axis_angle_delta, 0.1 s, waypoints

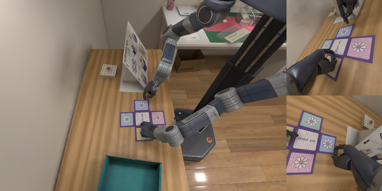R 319 -242 56, -19 38 -91, 42 -80 -42, 0, tips 32 78 94, 29 109 121, 5 41 64, -10 38 59, -22 38 55. L 482 -103 7, 1 -1 -100, -19 98 -1, 0, tips 33 -78 95, 29 -113 120, 5 -41 64, -10 -38 59, -22 -38 54. Base. Camera 724 74 788, -40 -41 -82, -76 65 5

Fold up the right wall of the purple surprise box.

right position: 0.0 0.0 0.0; rotation: -0.97 0.24 0.04 0.6; thumb: 0.1 0.0 0.0; index: 0.0 0.0 0.0; middle: 0.0 0.0 0.0; ring: 0.0 -0.1 0.1; little: 0.0 0.0 0.0
left position: -0.1 2.6 -0.2; rotation: 0.97 0.23 -0.11 0.6; thumb: 0.0 0.0 0.0; index: -0.1 0.6 0.2; middle: 0.0 0.0 0.1; ring: 0.0 0.1 0.1; little: 0.0 0.0 0.0
base: 0.0 0.0 0.0
